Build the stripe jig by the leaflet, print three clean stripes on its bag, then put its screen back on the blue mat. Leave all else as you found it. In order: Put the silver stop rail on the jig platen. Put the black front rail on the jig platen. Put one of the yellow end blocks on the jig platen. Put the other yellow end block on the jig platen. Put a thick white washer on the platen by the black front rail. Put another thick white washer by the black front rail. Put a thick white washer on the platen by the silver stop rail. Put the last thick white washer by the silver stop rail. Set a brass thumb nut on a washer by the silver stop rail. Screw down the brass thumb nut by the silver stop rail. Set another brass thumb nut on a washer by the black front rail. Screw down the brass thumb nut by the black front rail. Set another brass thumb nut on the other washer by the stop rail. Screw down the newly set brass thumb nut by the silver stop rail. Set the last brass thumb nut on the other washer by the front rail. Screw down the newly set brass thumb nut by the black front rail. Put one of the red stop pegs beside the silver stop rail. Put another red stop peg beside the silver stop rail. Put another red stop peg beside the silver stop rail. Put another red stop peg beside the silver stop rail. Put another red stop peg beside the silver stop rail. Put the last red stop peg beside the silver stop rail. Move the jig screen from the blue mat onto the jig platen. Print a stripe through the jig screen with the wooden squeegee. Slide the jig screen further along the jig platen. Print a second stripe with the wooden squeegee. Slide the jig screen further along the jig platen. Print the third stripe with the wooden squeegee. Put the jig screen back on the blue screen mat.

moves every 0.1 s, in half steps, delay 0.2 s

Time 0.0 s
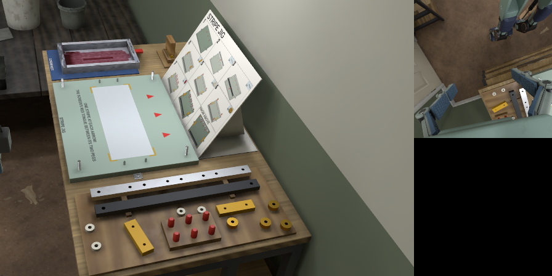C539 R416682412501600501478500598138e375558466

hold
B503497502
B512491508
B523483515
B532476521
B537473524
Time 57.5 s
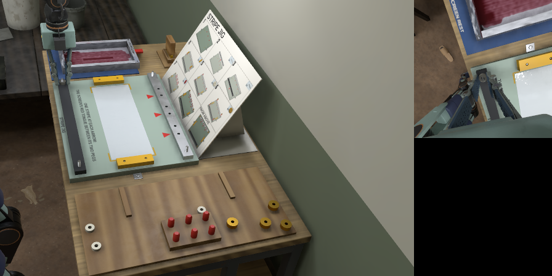C539 R406722582499600501595500532023e362585546

R500494500
R500478500
R503462497
R507450493
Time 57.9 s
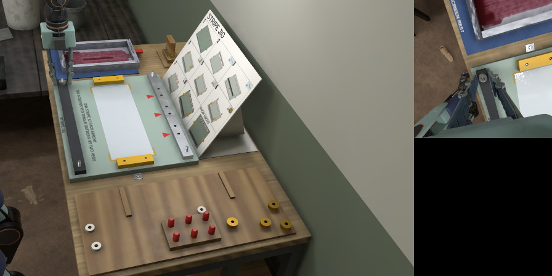C539 R405721582499600501595500532032e362585546

R520454480501500501503
R535470464503500500500
R555486445504500502500e538476479
R571496426505500503500
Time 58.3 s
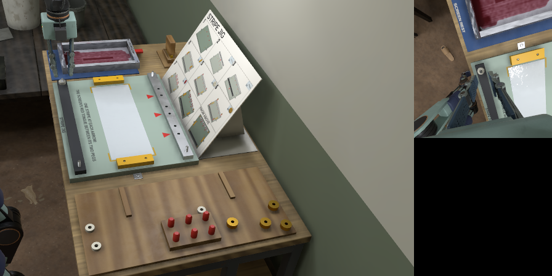C539 R408712579499600502594500533033e362579541

R583498412505500503500
R587498408505500503500
R584500411505500503500
R586500410507500502500
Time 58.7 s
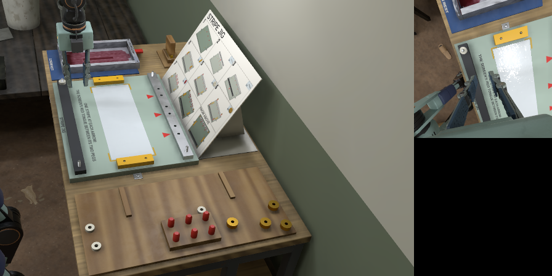C539 R425711562497600507595500533035e375573535

R584500411507500502500
R583498410505500503500e571504468
R587498408504500502500e571510471
R586500410506500500500e574512466
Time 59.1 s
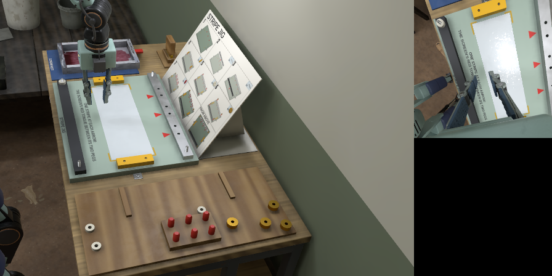C539 R443710543496599512595500532035e393571526

R586500410507500502500e576516462
R586500410505500503500e574524463
R588500410505500503500e574528460
R584500411507500502500e572530457
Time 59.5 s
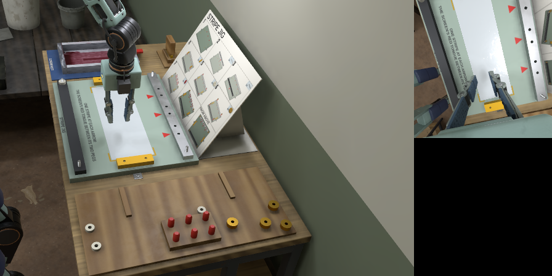C539 R463710523494598517595500533035e409573519

R586500410507500502500
R587500408506502500500
R587500408506502500500
R586500410507500502500
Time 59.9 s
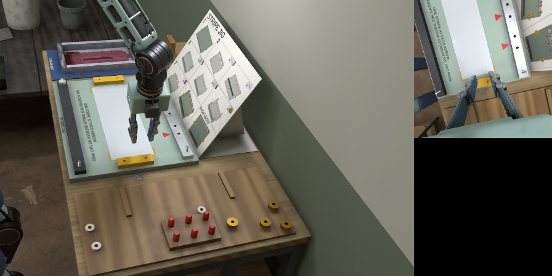C539 R482710503492597522594500533035e425580509

R587500411507500502500
R588500410507500502500
R584500414507500499500e553568431
R583500412507502499500
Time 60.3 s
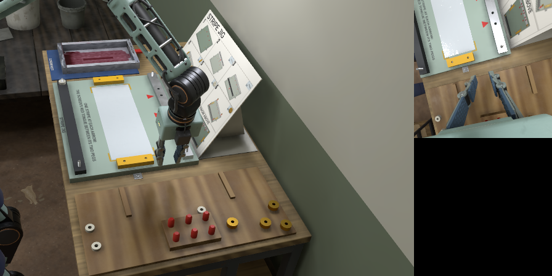C539 R499710486490596527594501533035e440592495

R575510422506502500500
R563524438504500499500
R545540457504500499500
R527550476
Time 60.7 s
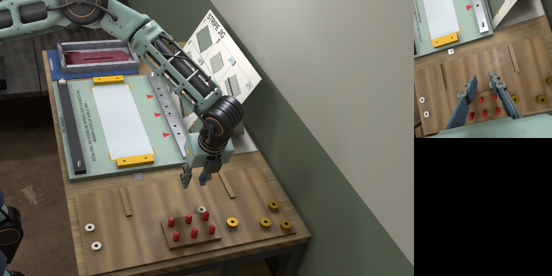C539 R517711466488594532594501533035e451608479

R513548491
R507536499
R503520500
R500508500
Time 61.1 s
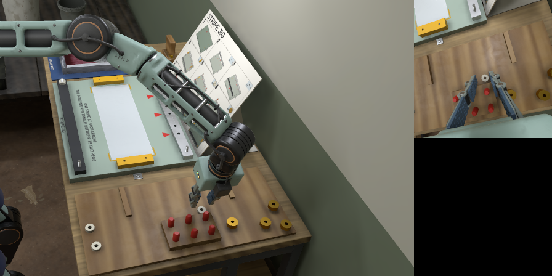C539 R523721461488594533594500533035e456623469

hold
hold
hold
hold
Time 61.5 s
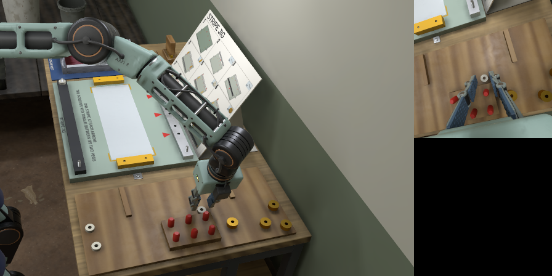C539 R523722461489594533594500533035e456624469

R500502503
R500506506
R500508506
R501510501
R500510500
R500510500
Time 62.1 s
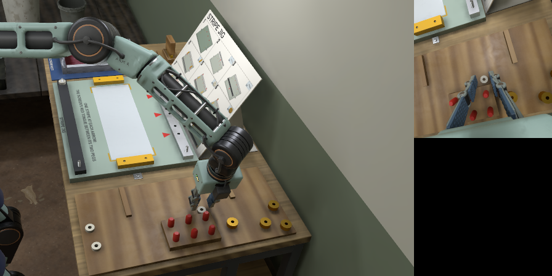C539 R523724462489594533594500533035e456624470

R500510500
R500510500
R499510499
hold
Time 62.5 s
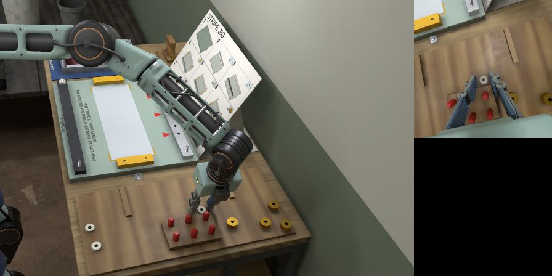C539 R523726462489594533594500533035e456626469

R500502500
R500502500500500500465
hold
hold
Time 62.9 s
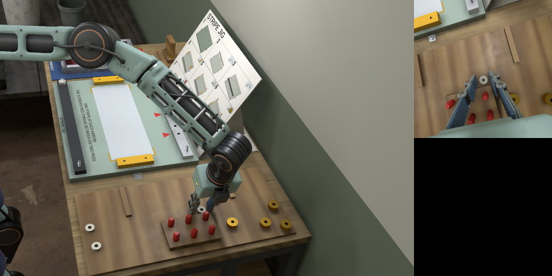C539 R523727462489594533594499533035e456627469

hold
hold
hold
hold
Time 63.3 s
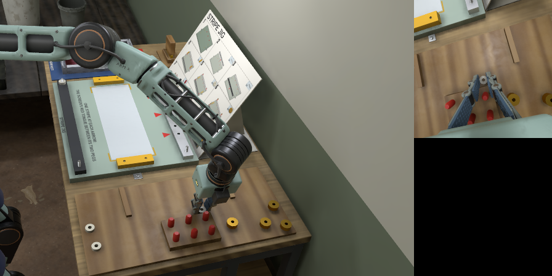C539 R523727462489594533594499533020e456627469

hold
R500488500
R500474500
R496450501
R490434504
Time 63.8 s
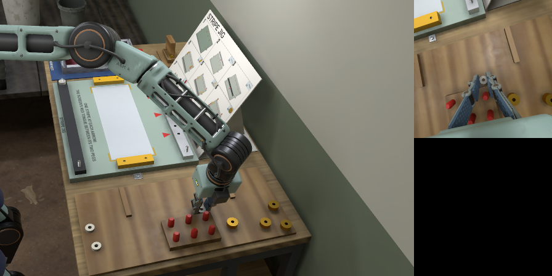C539 R523726462489594533594499533019e456626469

R471436510e483432532
R448450517
R424470526
R403486530
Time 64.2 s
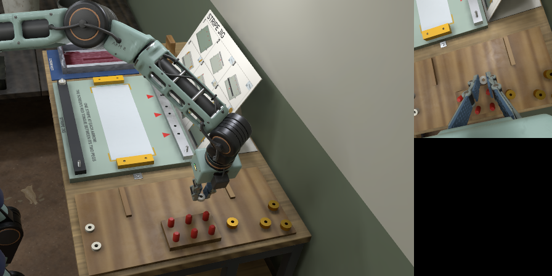C539 R520714462490594533595499533019e454614473

R392496532
R383500535
R380500537e450432537
R382498536e450440534
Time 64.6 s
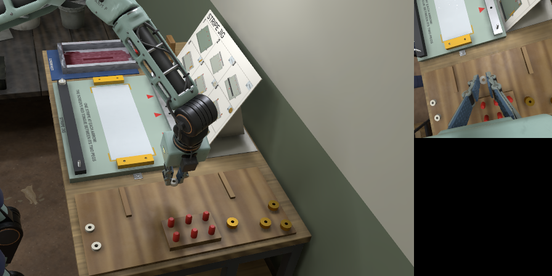C539 R500710469490594534595498532019e445595482

R382500536
R383500535
R382500536
R386498535
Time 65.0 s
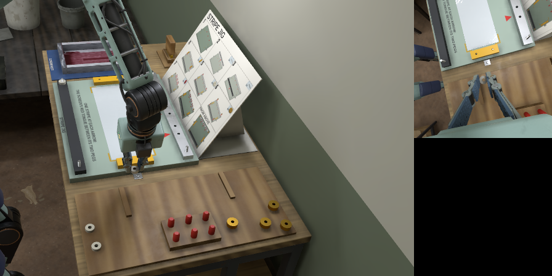C539 R475710476491594533595498532019e434581489

R399498531
R415502525
R435510521500500503500
R457520515
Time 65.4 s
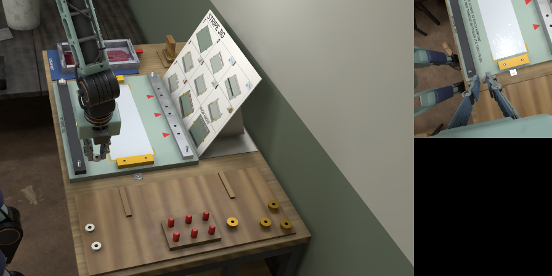C539 R450710484490594533595498532019e422570490

R481522506
R493520501
R497512500
hold
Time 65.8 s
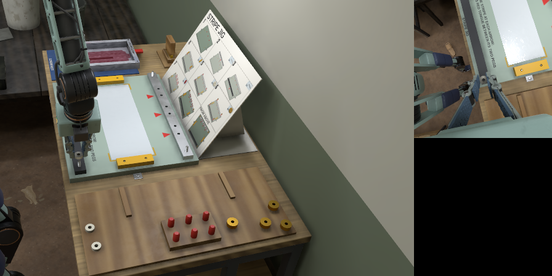C539 R440713487489594533595500532019e420569490

hold
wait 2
R501502501
R503504503
R503506503501500499500
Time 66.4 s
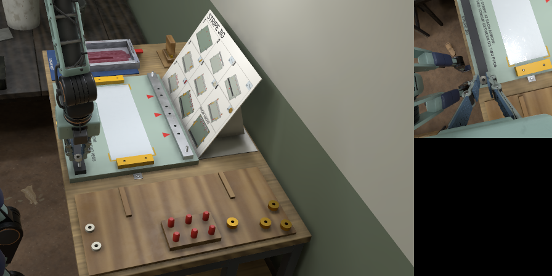C539 R440715487489594533595500532019e422570490

R501508501e505506506
R500508500e505506506
R499506501
R500504500
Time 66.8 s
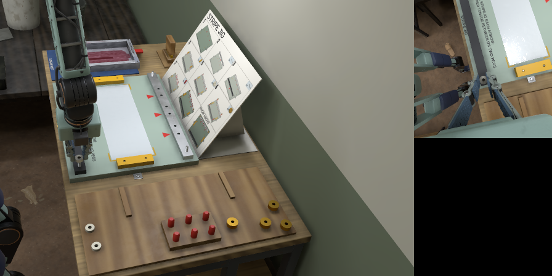C539 R440716487490594534595499532019e423571490

R500504500
R500506500
R500510500
R500510500
